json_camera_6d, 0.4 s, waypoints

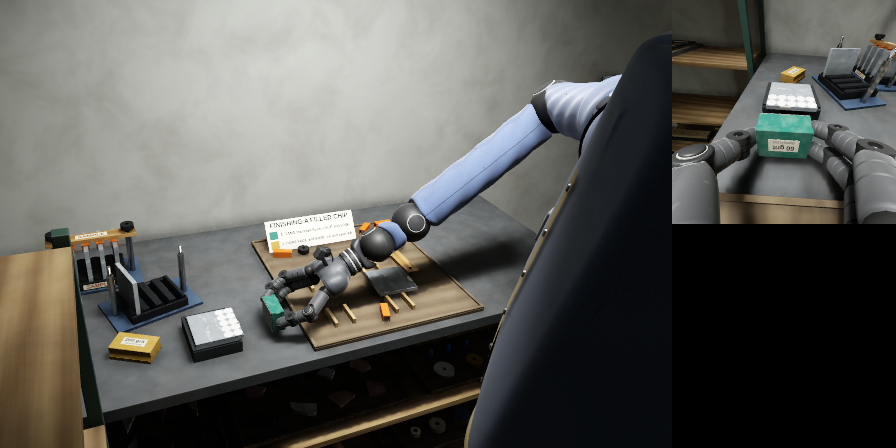R -127 189 1249, -83 54 -13, -41 -44 80, 60, tips 0 -42 176, 15 40 177, -15 41 178. Camera 1654, 5 -88 -46
{"arm": {"position": [-0.127, 0.189, 1.249], "rotation": [-0.369, -0.718, -0.590, -0.414, -0.442, 0.796], "gripper": 0.060, "thumb": [0.000, -0.042, 0.176], "index": [0.015, 0.040, 0.177], "middle": [-0.015, 0.041, 0.178]}}

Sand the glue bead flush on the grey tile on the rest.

{"arm": {"position": [-0.136, 0.192, 1.245], "rotation": [-0.369, -0.716, -0.592, -0.416, -0.443, 0.794], "gripper": 0.045, "thumb": [0.000, -0.017, 0.170], "index": [0.015, 0.020, 0.173], "middle": [-0.015, 0.021, 0.173]}}
